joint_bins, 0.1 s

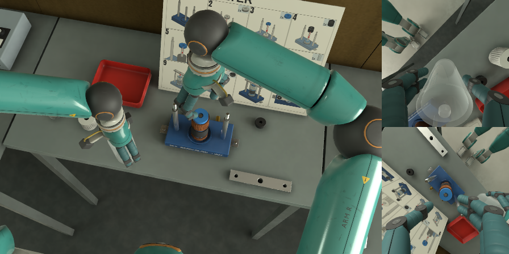R joints 127 47 -72 89 108 -100 -63, 492 -43 199, 0 0 -100, -70 71 0, 45, tips 0 -32 145, 12 31 146, -12 31 147. L joints 141 65 -115 121 -71 63 113, 419 145 59, 0 1 -100, 76 65 0, 65, tips 0 42 146, 12 -40 147, -12 -40 147. Torso joints 408. Base. Camera 116 -65 905, 40 5 -91, 13 -99 0

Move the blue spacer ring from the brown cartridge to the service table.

128 128 128 128 128 128 130 92 128 128 128 128 128 128 128 128 128 128 128 128 128 128 128 128 132 128 128 128 128 128 128 128 128 128 128 128 128 128
